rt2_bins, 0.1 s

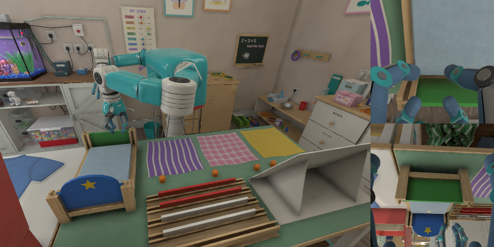R 396 8 226, 7 55 -83, -62 67 40, 126, tips 0 -73 123, 72 0 123, 0 72 123, -72 0 123. L 377 304 177, 0 -2 -100, 84 55 -1, 39, tips 0 26 124, 26 0 123, 0 -26 123, -26 0 124. Base. Camera 386 953 546, -38 -78 -50, -91 42 3

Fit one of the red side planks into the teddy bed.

0 128 128 128 128 128 128 0 128 128 128 128 128 128 128 128 128 128 128 128 121 142 129 129 128 129 177 128 128 128 128 128 128 128 128 128 128 128 128 128 128 128
